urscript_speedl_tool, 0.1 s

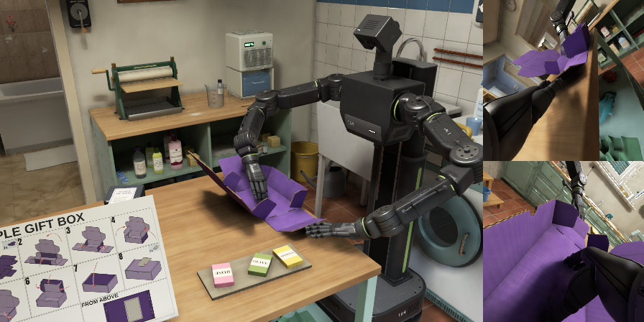R 47 752 1381, 0 100 -2, 37 -2 -93, 81, tips 13 -7 103, 18 89 104, 3 89 105, -10 90 103, -24 88 86. L 257 777 1076, -33 94 8, 83 32 -46, 28, tips 47 -87 63, 22 -123 76, 5 -132 82, -15 -122 82, -34 -103 72. Base. Camera 765, -1 41 91, 100 3 0

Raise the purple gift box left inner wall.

speedl(in_tool([0.000, 0.000, 0.000, 0.00, 0.00, 0.00]), a=5) # right
rq_move(0) # right
set_thumb([0.000, 0.000, 0.000]) # right
set_index([0.000, 0.000, 0.000]) # right
set_middle([0.000, 0.000, 0.000]) # right
set_ring([0.000, 0.000, 0.000]) # right
set_little([0.000, 0.000, 0.000]) # right
speedl(in_tool([0.005, -0.035, -0.033, -0.09, -0.03, 0.01]), a=5) # left
rq_move(170) # left
set_thumb([0.000, 0.000, 0.000]) # left
set_index([0.004, 0.002, 0.011]) # left
set_middle([0.000, 0.000, 0.000]) # left
set_ring([0.000, 0.000, 0.000]) # left
set_little([0.000, 0.000, 0.000]) # left
set_base([0.000, 0.000, 0.00])
